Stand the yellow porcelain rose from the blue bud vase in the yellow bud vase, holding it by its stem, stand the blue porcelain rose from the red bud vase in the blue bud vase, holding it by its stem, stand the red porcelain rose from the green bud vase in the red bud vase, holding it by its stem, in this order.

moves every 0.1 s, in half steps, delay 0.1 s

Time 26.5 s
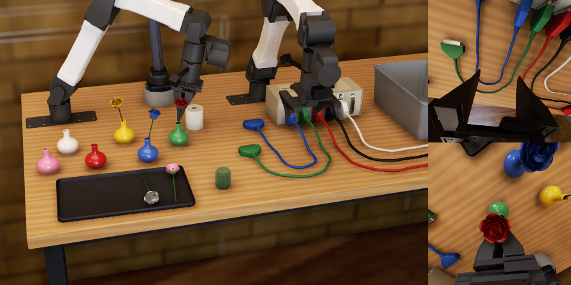C528 R478691638484596477402487513002 L557689633499600502597501526075

R493444509467496481500
R489438506474500486500
R484438500486516488500
R479446491496534487500
R469462489501558480500
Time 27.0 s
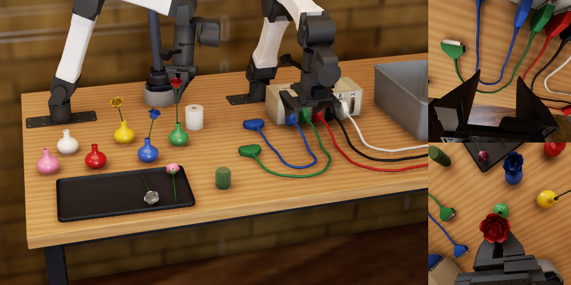C528 R476680639492592461402500519002 L557689633499600502597501526075

R456480483502582472500
R448494480505596468500
R446498482505602466500
R446498484507604467500
R448500484509602469500
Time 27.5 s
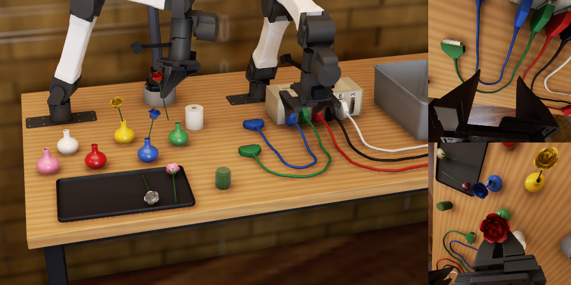C528 R465677635489595471440517578002 L557689633499600502597501526075

R448502484510604471500
R448502484512604476500
R448502486515604478500
R450502486517604480500
R453502487517604482500
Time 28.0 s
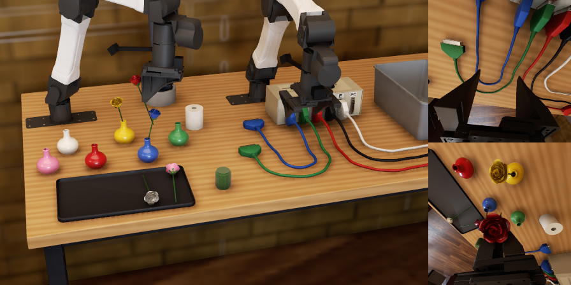C528 R453679631493599489524513596002 L557689633499600502597501526075

R458500485519604485500
R460498484521604485500
R463498480521604485500
R463498478522604489500
R465496476524602491500
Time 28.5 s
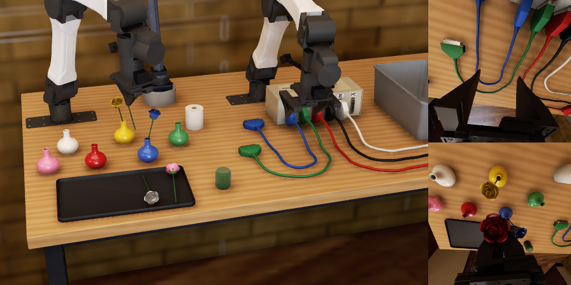C528 R444679627504600507590493544002 L557689633499600502597501526075

R465494474526604492500
R465494474527604494500
R466494471525604494500
R469494467525604496500
R471492467523598495500
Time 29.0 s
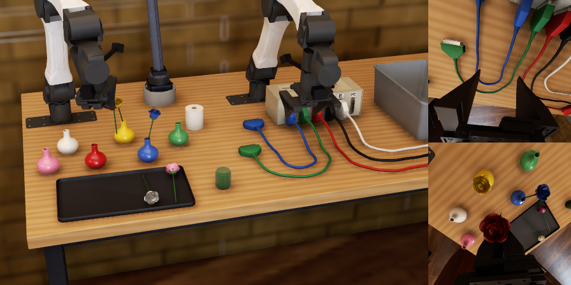C528 R435679619522596517587489451002 L557689633499600502597501526075

R474492470523590495500
R477494476519578497500
R481496481514564498500
R486498486510544498500
R489498490507530497500
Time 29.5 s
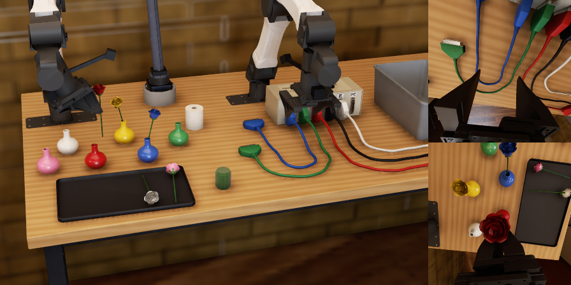C528 R430678613532593515546498411002 L557689633499600502597501526075

R495498495502516498500
hold
R500496498
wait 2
R491502493502502498500
R483506489504502499500
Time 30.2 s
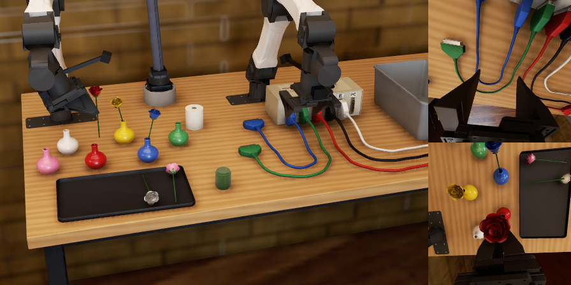C528 R429678612534593514538500408002 L557689633499600502597501526075

R482514487
R489516490
R495514495
hold
hold
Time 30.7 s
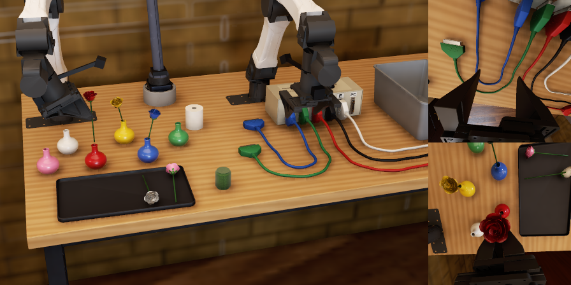C528 R426681610534593515537501407002 L557689633499600502597501526075

hold
hold
R498512500
R498522500
R502534502500500500500
R504542501499500504500
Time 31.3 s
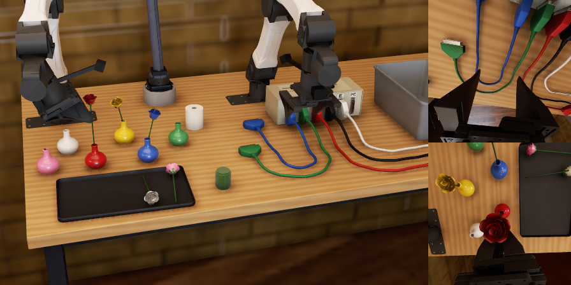C528 R426684611534593515538501407002 L557689633499600502597501526075

R502550500497500510500
R504552501494500513500
R504548503496500512500
R502538500499500508500
R500522500
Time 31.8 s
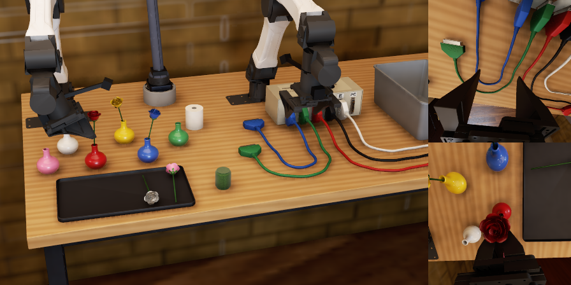C528 R427695611527596512537502407002 L557689633499600502597501526075

hold
hold
hold
R502504500500500500540
R502504500500500500540
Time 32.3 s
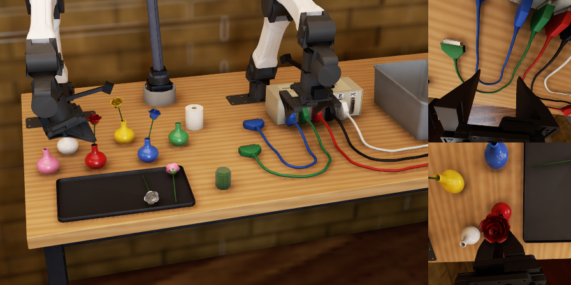C528 R427696610527596512538501407013 L557689633499600502597501526075

R500504502502500500540
R500502502502500502539
hold
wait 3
R498500498
R487494494
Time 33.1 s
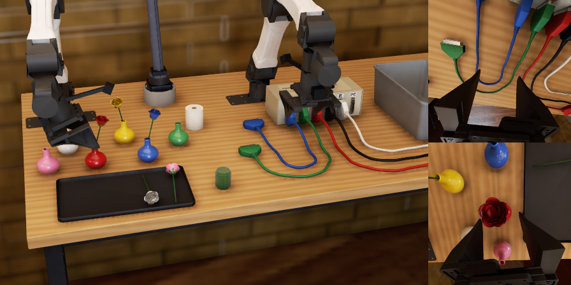C528 R426696611526596513537502407075 L557689633499600502597501526075

R473484490
R462470482
R457458477498500500500
R454448469494500499500
R453444464492500499500
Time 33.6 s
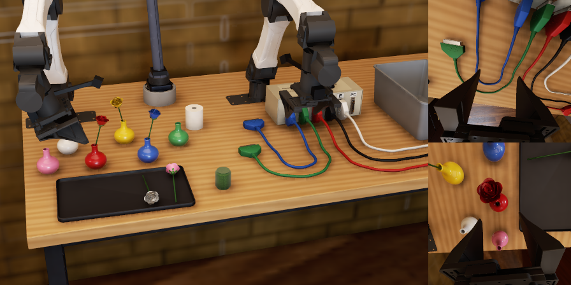C528 R418689606526596511537500407075 L557689633499600502597501526075

R453446462492500501500
R456452469492498501500
R465462478
R476474486496500501500
R487488492
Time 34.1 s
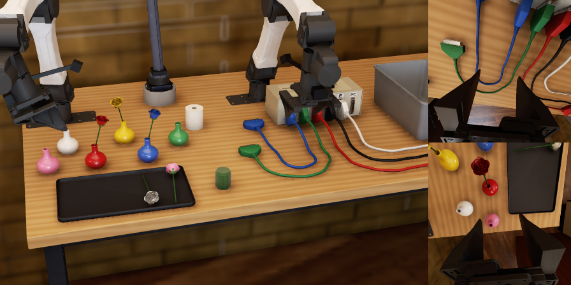C528 R410678600526596505538494408075 L557689633499600502597501526075

hold
hold
hold
hold
hold
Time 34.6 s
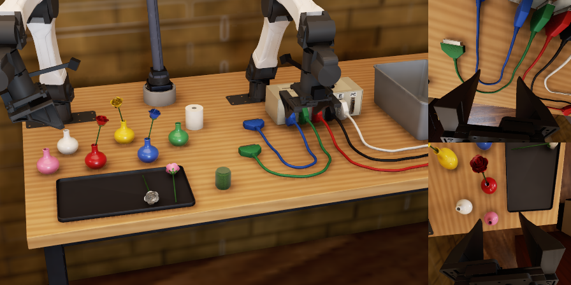C528 R409678599526596504537494407075 L557689633499600502597501526075

hold
hold
hold
hold
hold
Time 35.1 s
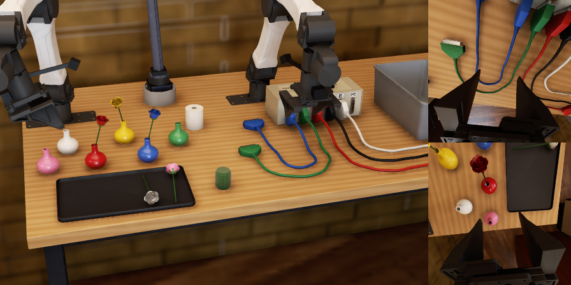C528 R409678599526596504537494407075 L557689633499600502597501526075

done
